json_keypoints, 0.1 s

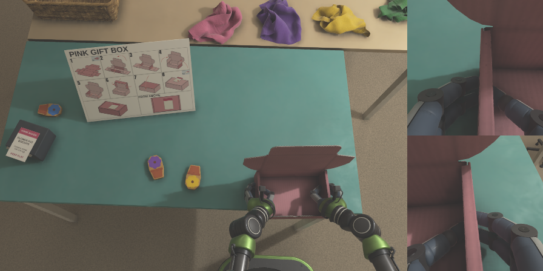R 442 -115 26, 72 -5 -69, 2 -100 9, 3, tips 0 -15 143, 12 5 145, -12 4 145. L 430 133 26, 71 10 -69, 5 -99 -10, 6, tips 0 22 143, 12 -2 146, -12 0 146. Base. Camera 131 297 1309, 36 2 -93, 4 -100 0
{"right": {"points": [355.7, -109.4, 109.3, 442.0, -103.4, 25.3, 442.4, -126.2, 27.3], "thumb": [0.0, -15.3, 142.8], "index": [11.5, 5.1, 145.4], "middle": [-11.5, 4.4, 145.3]}, "left": {"points": [344.3, 121.3, 109.5, 430.6, 120.5, 25.1, 429.5, 146.0, 27.6], "thumb": [0.0, 21.5, 143.5], "index": [11.5, -2.1, 146.4], "middle": [-11.5, -0.5, 146.1]}, "base": [0.0, 0.0, 0.000]}

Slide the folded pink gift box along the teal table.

{"right": {"points": [351.4, -109.7, 110.3, 440.9, -104.6, 29.9, 441.4, -124.5, 31.7], "thumb": [0.0, 3.7, 133.8], "index": [11.5, -11.9, 136.4], "middle": [-11.5, -12.6, 136.3]}, "left": {"points": [342.1, 114.3, 108.1, 431.9, 116.6, 27.9, 430.7, 136.5, 29.6], "thumb": [0.0, 10.5, 139.5], "index": [11.5, 12.9, 139.4], "middle": [-11.5, 12.5, 139.1]}, "base": [0.3, 0.1, 0.000]}
